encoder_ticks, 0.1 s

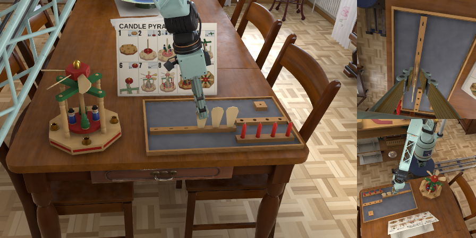R joints 37 42 98 -22 33 71, 674 -568 862, 0 -26 -97, 100 1 0, 25. Torso joints 33. Base. Camera -358 -345 1544, 82 -11 -57, -11 -99 4
2465,2521,3164,1793,2428,2854,25,33,0,0,2048

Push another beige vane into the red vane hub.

2467,2528,3167,1785,2415,2861,25,34,0,0,2048
